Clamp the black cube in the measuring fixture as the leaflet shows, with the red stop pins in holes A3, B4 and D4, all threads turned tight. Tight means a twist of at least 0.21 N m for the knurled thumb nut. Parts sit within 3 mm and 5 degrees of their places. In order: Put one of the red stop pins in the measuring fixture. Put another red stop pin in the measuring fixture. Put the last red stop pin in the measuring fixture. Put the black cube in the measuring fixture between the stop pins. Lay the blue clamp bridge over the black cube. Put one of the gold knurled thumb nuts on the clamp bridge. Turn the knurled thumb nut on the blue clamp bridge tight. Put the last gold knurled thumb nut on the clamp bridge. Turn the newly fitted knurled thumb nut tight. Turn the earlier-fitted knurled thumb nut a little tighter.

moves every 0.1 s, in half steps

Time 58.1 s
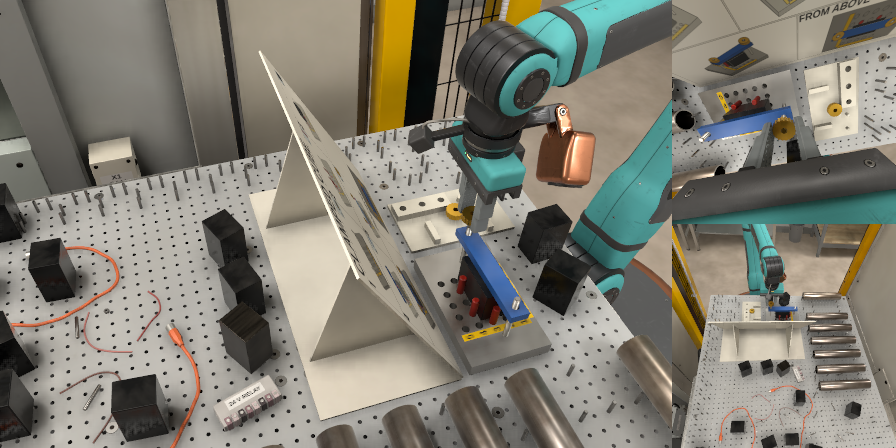C546 R544652399500600500471501596029

hold
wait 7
R501502503500498500500
R499506502
R500514500
R500518500
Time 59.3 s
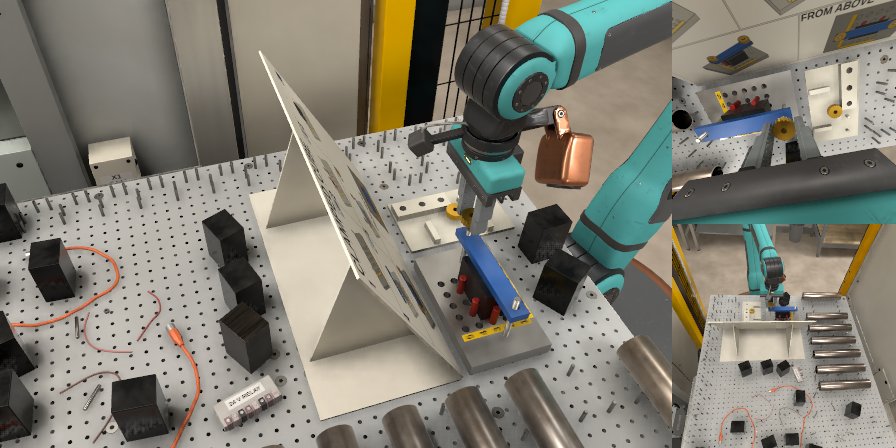C546 R544653399500600500470500595029

R500522500
R502520501
R502514501
R502506501
hold
hold
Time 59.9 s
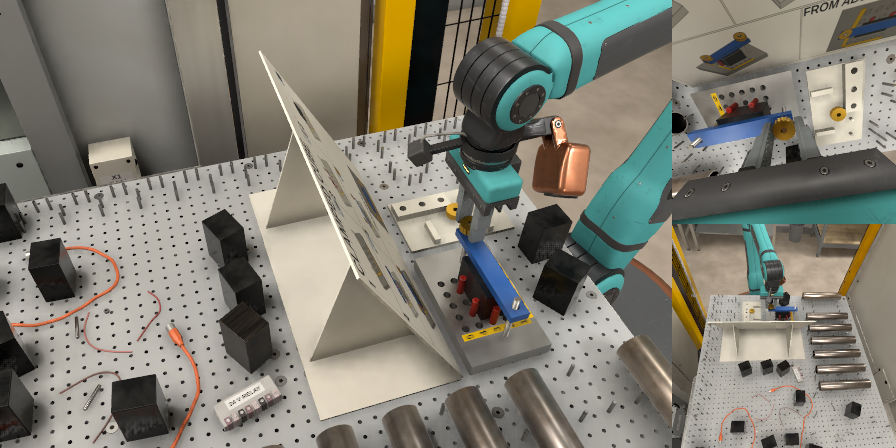C546 R544656399500600500470500595029

R502500501500546500500
R502500501500592500500
R500500500500632500500
R500500500500642500500
R500500500500644500500
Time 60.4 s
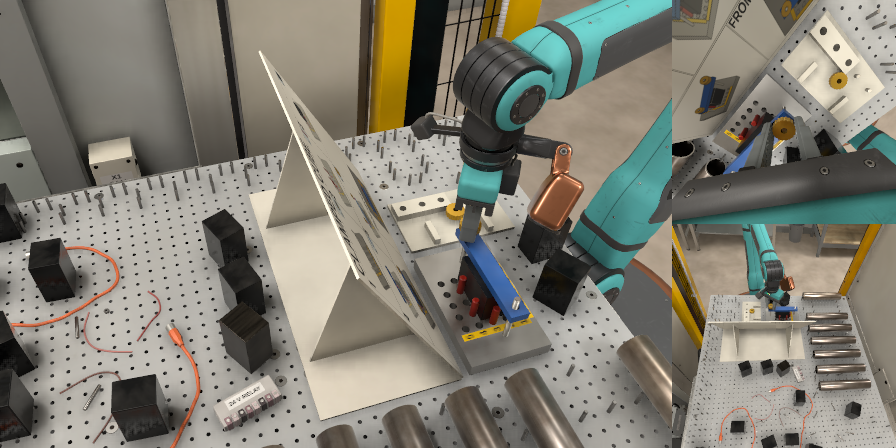C546 R544656399500600500530500595029

R500500500500644500500
R500500500498644501500
R500500500500644500500
R500500500500644500500
R500500500500646500500
